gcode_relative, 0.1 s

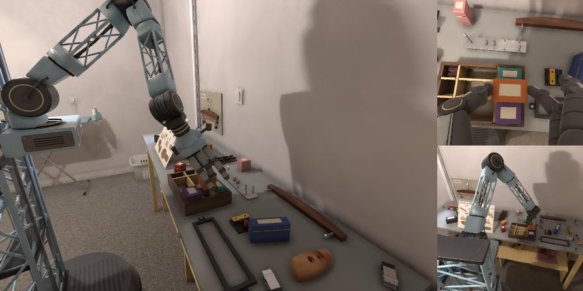R 573 -366 142, 46 -4 -89, -8 -100 0, 68, tips 0 -47 176, 30 104 172, 0 44 178, -30 103 171. Camera 251 -1014 463, 48 83 -30, 86 -51 -2

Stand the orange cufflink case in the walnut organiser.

G91 G1 X0.3 Y0.2 Z-6.4 A0.0 B0.0 C0.0 S52.7
